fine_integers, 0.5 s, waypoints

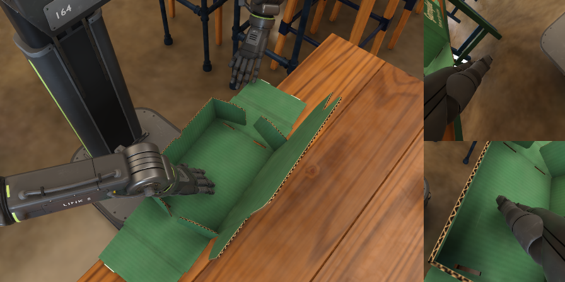R 430 -127 805, -5 -30 -95, 18 94 -30, 22, tips 46 87 62, 23 122 80, 4 122 93, -15 121 82, -33 103 71. L 304 302 765, 12 14 -98, -16 98 12, 25, tips 46 -87 63, 22 -121 81, 3 -129 86, -15 -121 82, -34 -104 71. Base. Camera 702 -281 1532, -36 37 -86, 74 67 -2
42975,-12672,80473,-2988,-30669,4755,2206,4650,8714,6237,2262,12198,7992,362,12163,9259,-1456,12131,8182,-3348,10296,7107,30363,30164,76492,-2262,29968,2007,2512,4630,-8729,6283,2224,-12086,8097,319,-12918,8573,-1474,-12142,8237,-3369,-10371,7125,0,0,0

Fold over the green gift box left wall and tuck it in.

42911,-12859,80163,-2956,-30535,5116,2059,4648,8709,6244,2223,12235,8000,481,11893,9534,-1447,12126,8189,-3345,10297,7104,33733,30404,76577,-2269,29935,2017,2493,4662,-8685,6248,2250,-12066,8111,286,-12871,8524,-1474,-12142,8137,-3377,-10378,7137,-1,2,2
